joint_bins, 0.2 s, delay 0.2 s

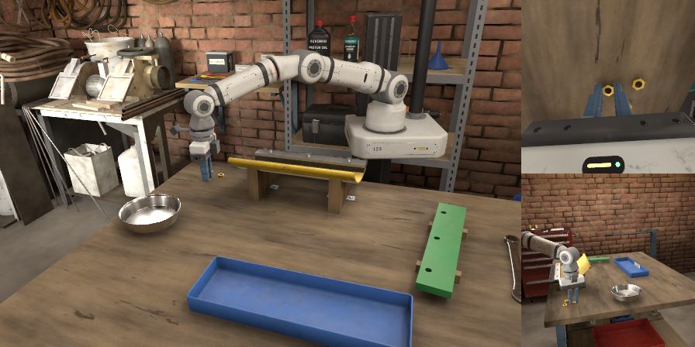R joints 54 67 38 0 75 -138, 496 -611 15, 0 0 -100, -99 11 0, 16. Torso joints 421. Base. Camera 1567 -335 529, -90 -9 -43, -8 100 -4

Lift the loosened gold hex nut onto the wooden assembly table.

128 128 128 128 128 128 72 128 128 128 128
